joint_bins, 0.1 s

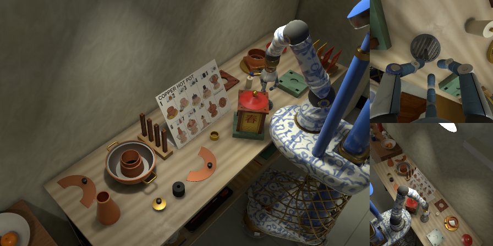R joints -39 28 -56 136 36 28 32, 375 -92 118, 3 -13 -99, 22 -97 13, 31, tips 0 -25 146, 19 11 146, -21 12 146. Torso joints 568. Base. Camera -283 1211 1339, 48 -48 -73, -71 -70 0

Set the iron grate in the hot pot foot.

129 130 131 129 132 126 129 49 128 121 131 138 134 133 119 134 132 128 128 128 128
